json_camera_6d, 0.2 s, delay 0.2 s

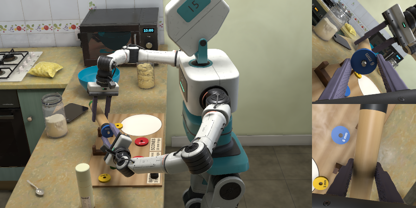R -249 64 1851, -15 91 39, -92 1 -38, 43. L -197 118 1726, -35 -42 84, 50 -84 -21, 55. Base. Camera 1074, -4 -88 -47
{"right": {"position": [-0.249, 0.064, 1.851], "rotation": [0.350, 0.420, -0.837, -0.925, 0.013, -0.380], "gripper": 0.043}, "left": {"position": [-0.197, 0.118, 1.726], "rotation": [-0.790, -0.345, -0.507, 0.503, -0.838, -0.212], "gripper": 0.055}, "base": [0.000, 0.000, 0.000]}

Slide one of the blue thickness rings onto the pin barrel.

{"right": {"position": [-0.249, 0.063, 1.850], "rotation": [0.351, 0.421, -0.836, -0.924, 0.013, -0.381], "gripper": 0.033}, "left": {"position": [-0.198, 0.116, 1.728], "rotation": [-0.790, -0.345, -0.507, 0.503, -0.838, -0.211], "gripper": 0.068}, "base": [0.000, 0.000, 0.000]}
